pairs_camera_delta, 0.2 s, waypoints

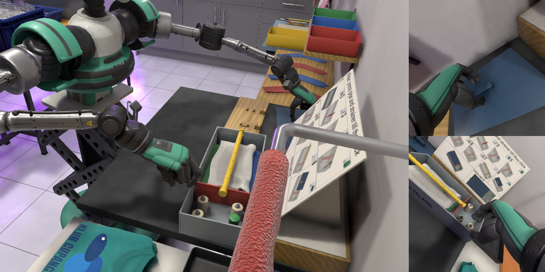R -57 108 775, 15 82 55, 99 -10 -13, 28, tips 15 25 125, 23 68 125, 6 68 125, -10 40 66, -21 39 60. L 363 -63 1205, -4 83 56, -99 -13 11, 40, tips 15 -19 125, 23 -74 125, 6 -74 125, -10 -40 66, -21 -39 59. Base. Camera 664, 4 -82 -57

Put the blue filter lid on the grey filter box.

R: position x=+0 y=+0 z=+0 thumb thumb_x=-1 thumb_y=+0 thumb_z=-1 index index_x=+0 index_y=+0 index_z=+0 middle middle_x=+0 middle_y=+1 middle_z=+0 ring ring_x=+0 ring_y=+0 ring_z=+0 little little_x=+0 little_y=+1 little_z=+0 | L: position x=+0 y=+1 z=+1 grip=-1 thumb thumb_x=+0 thumb_y=+1 thumb_z=-1 index index_x=+0 index_y=-1 index_z=+0 ring ring_x=+0 ring_y=+0 ring_z=+0 little little_x=+0 little_y=+0 little_z=+0 | base forward=+0 left=+0 turn_left=+0.0
